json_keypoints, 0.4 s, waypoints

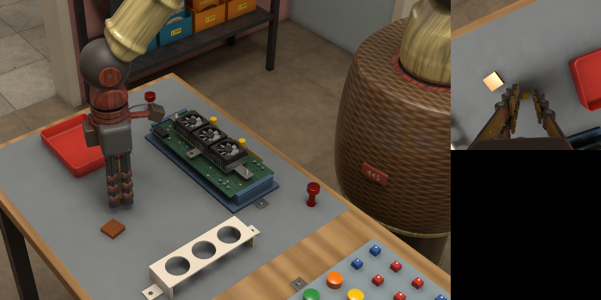R 624 -293 33, 0 0 -100, -43 -90 0, 26. Camera 1139 458 885, -56 -52 -64, -70 71 3
{"arm": {"points": [624.0, -292.5, 152.6, 633.9, -271.8, 32.5, 614.2, -313.7, 32.6]}}

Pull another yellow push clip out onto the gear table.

{"arm": {"points": [581.2, -293.8, 224.6, 587.8, -271.7, 104.6, 574.8, -316.2, 104.6]}}
